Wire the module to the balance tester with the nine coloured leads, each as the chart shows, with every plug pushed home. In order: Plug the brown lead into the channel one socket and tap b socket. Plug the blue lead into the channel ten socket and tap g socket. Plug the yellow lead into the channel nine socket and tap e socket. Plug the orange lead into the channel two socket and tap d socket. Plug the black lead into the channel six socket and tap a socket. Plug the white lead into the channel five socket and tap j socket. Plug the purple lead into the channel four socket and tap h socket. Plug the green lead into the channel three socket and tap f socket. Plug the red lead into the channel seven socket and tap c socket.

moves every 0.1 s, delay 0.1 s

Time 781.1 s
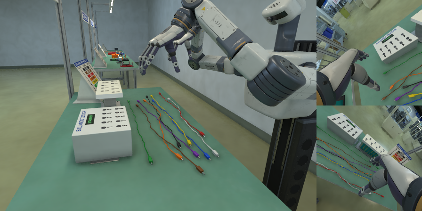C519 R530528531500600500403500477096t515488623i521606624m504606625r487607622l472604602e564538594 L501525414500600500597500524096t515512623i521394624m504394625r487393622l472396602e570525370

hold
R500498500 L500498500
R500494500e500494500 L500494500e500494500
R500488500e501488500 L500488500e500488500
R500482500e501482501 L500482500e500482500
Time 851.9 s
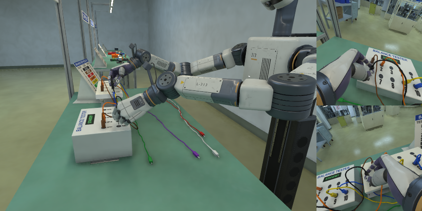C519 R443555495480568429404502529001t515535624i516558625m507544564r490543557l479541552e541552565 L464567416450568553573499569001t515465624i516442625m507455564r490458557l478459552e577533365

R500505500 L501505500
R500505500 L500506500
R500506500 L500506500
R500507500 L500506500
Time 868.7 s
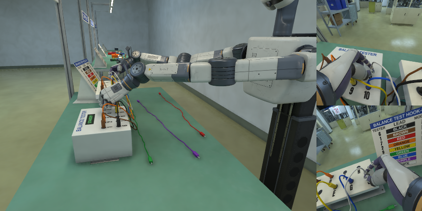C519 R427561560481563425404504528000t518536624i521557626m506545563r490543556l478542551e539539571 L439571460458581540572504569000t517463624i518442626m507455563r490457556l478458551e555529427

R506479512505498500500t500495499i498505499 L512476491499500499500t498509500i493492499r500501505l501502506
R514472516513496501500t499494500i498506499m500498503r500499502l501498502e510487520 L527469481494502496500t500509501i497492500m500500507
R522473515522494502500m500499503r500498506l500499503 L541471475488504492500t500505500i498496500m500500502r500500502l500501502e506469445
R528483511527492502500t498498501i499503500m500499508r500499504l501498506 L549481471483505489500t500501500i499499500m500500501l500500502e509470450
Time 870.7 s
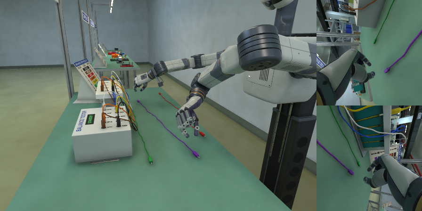C519 R466585572473574562407496464010t515529624i515565625m507543574r490540566l478540560e568541601 L530585415523574437593502536011t515471624i515435625m507456574r490460566l479461560e564508386

R499518500 L503516497
R499510500502500500500 L500509499
R500506500 L500506500
R500502500500500500500
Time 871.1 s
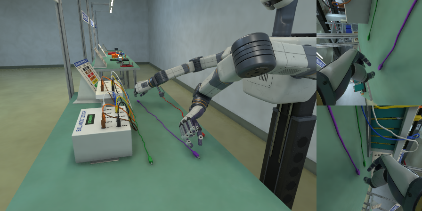C519 R466593572470564570408500460010t515529624i515565625m507543574r490540566l478540560e566545599 L533593413525570433594501535011t515471624i515435625m507456574r490460566l479461560e562512388

hold
R500500500
hold
hold
R499507501499499500500 L500507498501501500500
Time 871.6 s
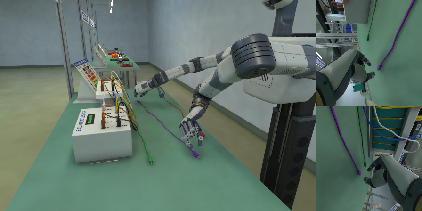C519 R466593572469564570408500460010t515529624i515565625m507543574r490540566l478540560e566545599 L533593413525570433594500535011t515471624i515435625m507456574r490460566l479461560e562513388

R498514502498499500500 L500514497
R498518502 L500517498501501500500
R499516500 L500516500
R500512499 L500512500
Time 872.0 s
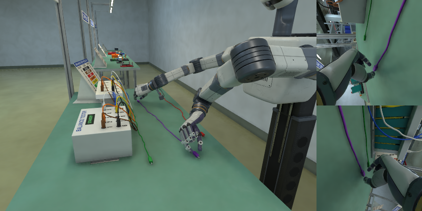C519 R465599573469565569409499459010t515529624i515565625m507543574r490540566l478540560e567547598 L533598413524571434594500534011t515471624i515435625m507456574r490460566l479461560e562516387

R500508500t500505500i500496500 L500508500t500495500i501505500
L500504500499500500500
R500502500501500500500t500505500i500495500 L500502501498500499500t500495500i501505500
R500501500t500505500i501495500 Lt500495500i500505500
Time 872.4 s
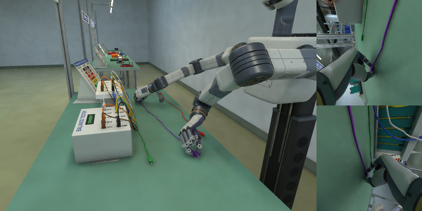C519 R465601573469565569409499459004t515533624i515562625m507543574r490540566l478540560e566548598 L533601413524570433594500534005t515468625i516439626m507456574r490460566l479461560e562518388

R500501500501500500500t500504500i501495500 L500501500t500495500i500505500
Rt500505500i501495500 Lt500495500i501506500
Rt500505498i500495498 L500500499t500497499i501504499
R500497500t501510496i501489496m500500497r500500497l501500498 L500497499t501491496i502510496m500500498r500500498l500500498
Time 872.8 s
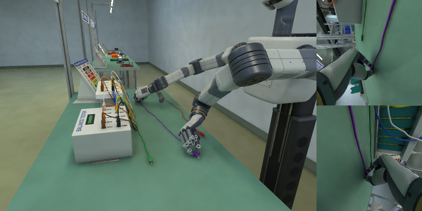C519 R465601573469564570409500459001t515536625i516560626m507543574r490540566l478540560e566548597 L533601413524570432594500534001t515465625i516441627m507456574r490460566l479461560e561519389

R500493500t501513495i502487495 L500493499t501485494i502516493m500500497r500500497
R500483500t501508497i501493497m500500497l501500497 L500484500t501488496i501511496l501500497e501487500
R500478500t501506498i501494498m500500497r500500497 L501478500t501493498i501506498m500500497r500500497
R500482500m500500497l500500498 L501483500m500500497r500500497l501499498
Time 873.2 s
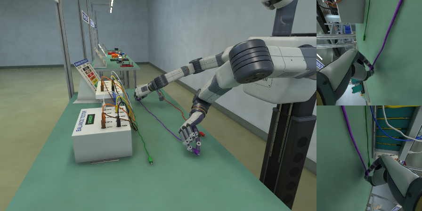C519 R465597573469564570409500459000t515536624i516559625m507543571r490540563l479540557e566547598 L533597413525570432594500534000t515465624i516443625m507456571r490460563l479461557e562516388

Rm500500497r500500497l500500498 Lm500500497l500500498
Rm500500497r500500497l500500498 Lm500500497r500500497l500500498
L499500500m500500497l500500498
Rm500500497r499501498l500501498
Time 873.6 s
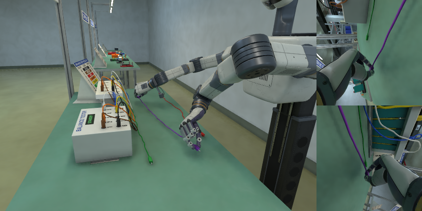C519 R465594572469564570409500459000t515536624i516559625m507544567r491540560l479540555e567545599 L533594413525570433594500534001t515465624i516442626m507456568r490460560l479460555e562513387

Lm500500497r500499499l500499498
L500500500
Rm500501499r500502499l500501499
Lr499499499l500499499
hold
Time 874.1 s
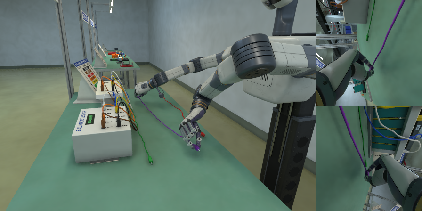C519 R465594572469564570409500459000t515536624i516559625m507544565r490541558l478541553e567545599 L533594413525570433594500534001t515465624i516442626m507456565r490459558l478459553e562513387

R500495500498501501500 L500495500501500501500
R499483500493503501500 L498483500505499503500
R498469500487505500500 L493469502510498506500
R497456500480508500500 L484457504516497509500
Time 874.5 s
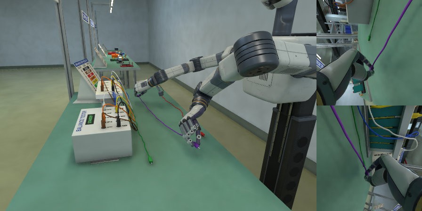C519 R465590572470568567408497462001t515536624i516559625m507545564r490542557l478541552e567545599 L532590413523573436594501535001t515465624i516442626m507456564r490458558l478459552e563511386

R495449498475510500500 L475451508520496511500e520474475
R493446496473511500500e496484502 L464451512524495512500e518479480
R490448494473511500500e492487498 L457456516525495513500e514486485
R486449494473512500500e488490494 L452461517525495513500t501492498i501508498m500499500r500499500
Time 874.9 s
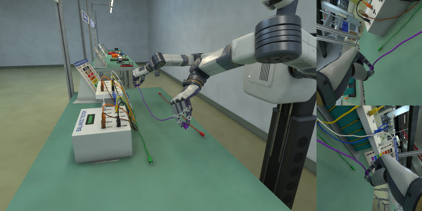C519 R463570570478588543403486478001t515536624i516559625m507545564r490542557l478541552e567539601 L520571418513591461591504541001t515465624i516442626m507456564r490458558l478459552e570502377

R483452491473512500500 L450465518525495513500t501490497i501509497m500499499r500499499
R480454490474511501500 L448469519525496514500t501489496i502511496
R476456488474511501500 L446472519525495514500t501488496i502513495l500500499
R472460488474511501500 L446476519525495514500t502486495i503514495m500500499r500499499
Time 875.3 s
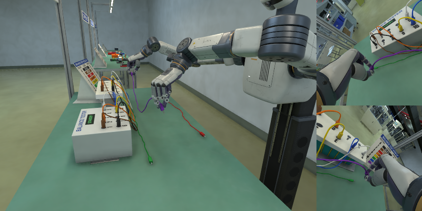C519 R456551566482598511402482500001t515536624i516559625m507545564r490542557l478541552e560536597 L499558427496600496587505549001t515464624i516442625m507455564r490458557l478459552e572502374

R467465487473511501500 L444478519525495514500t502484495i503515495e491512509
R463470486473512501500 L443481519525496514500e489513512
R460475485473512500500t500507498i501492498 L442483520525495514500t502485495i502515494e488516515
R457480484473512501500t501509497i502491497m500500499r500501499l500500499 L442486520526495514500e485522519
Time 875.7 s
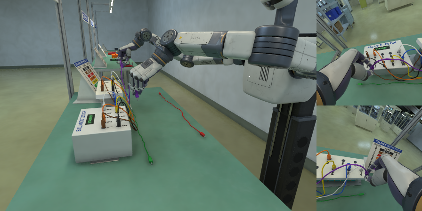C519 R443537559481595476404486522001t515536624i516559625m507545564r490542557l478541552e549533586 L476548436478593529583503556000t515463624i517442626m507455563r490457556l478459551e569506377

R455486484474511501500t501510497i502489496 L442490520525495514500e484524524
R453492485474511501500t502512496i502488495 L442494519522495513500e481522533
R456501486477510501500t502514495i502486495r500500499 L447502519518496511500e483521537
R466518489485508501500 L459518515511498507500
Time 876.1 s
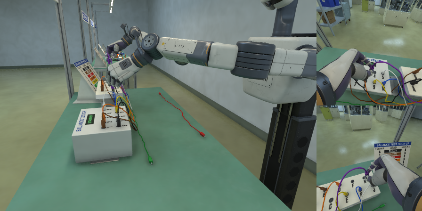C519 R424531551475580446408498540000t515536624i516558625m507545563r490543557l478541552e537527569 L451542444460574554579498561000t515464624i517442626m507455563r490457556l478459551e562514388

R478533493492505501500 L474533511
R489538498m500501499 L488539506
R496538500t502513496i502487495 L496539504
R500532501t502508498i501491497l500500499 L500535501t503489496i501512495
